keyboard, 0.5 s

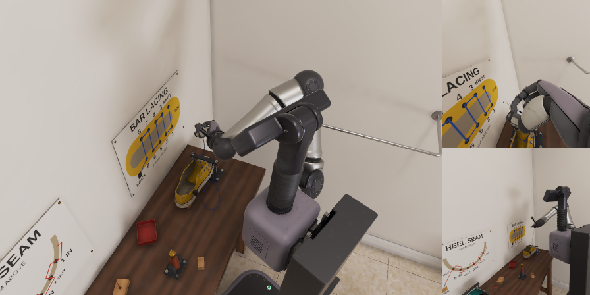R -81 735 776, -76 51 41, 48 0 88, 0, tips 15 33 91, 16 43 93, 6 38 53, -9 36 47. Base. Camera 1098, 0 73 69, 100 0 0

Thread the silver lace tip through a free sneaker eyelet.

> d39 f34 s40 k10 q14 l27 thumb 0 -2 2 index 0 2 2
